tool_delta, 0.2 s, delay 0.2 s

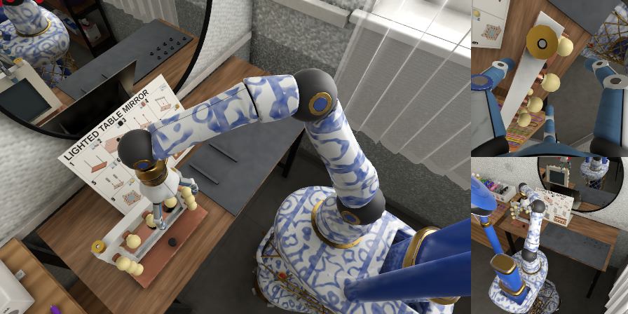R -173 654 253, 0 100 0, 80 0 -60, 120, tips 0 -68 147, 59 34 147, -59 34 147. Base. Camera 905, 0 86 51, 100 0 0

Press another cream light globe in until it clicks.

R500500500500500500476t500512500i490494500m512493500 B500500500
